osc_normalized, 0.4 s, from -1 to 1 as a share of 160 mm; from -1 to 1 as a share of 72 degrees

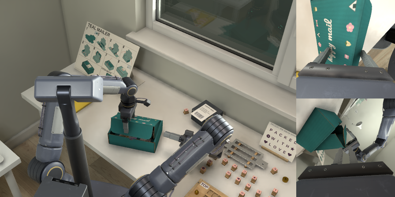R 436 -193 141, 10 99 4, -80 6 59, 18. L 473 -4 128, 0 0 -100, -100 0 0, 93. Base. Camera -658 -390 1343, 72 19 -66, 25 -97 0

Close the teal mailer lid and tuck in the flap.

[0.135, -0.155, 0.018, 0.165, 0.226, -0.345, 0.61, 0.057, 0.001, 0.000, 0.001, -0.004, -0.002, -0.06, 0.000, 0.000, 0.000]
